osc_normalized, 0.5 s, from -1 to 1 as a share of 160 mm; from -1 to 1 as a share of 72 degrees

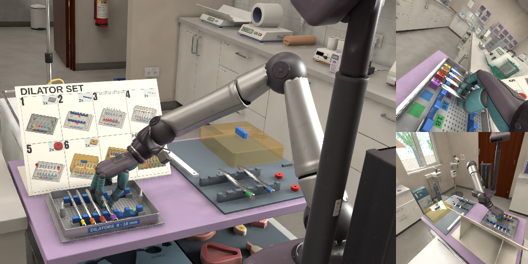R 456 385 32, 0 21 -98, 5 98 21, 8, tips 15 34 125, 23 58 126, 6 58 125, -10 42 56, -22 42 51. Base. Camera -605 758 679, 80 -47 -36, -48 -87 8

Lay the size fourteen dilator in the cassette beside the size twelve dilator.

[-0.001, -0.006, -0.002, 0.000, 0.000, 0.000, 0.61, -0.013, -0.133, 0.038, 0.010, 0.087, 0.025, 0.001, 0.071, 0.019, 0.000, 0.000, 0.000, 0.000, 0.000, 0.000, 0.000, 0.000, 0.000]
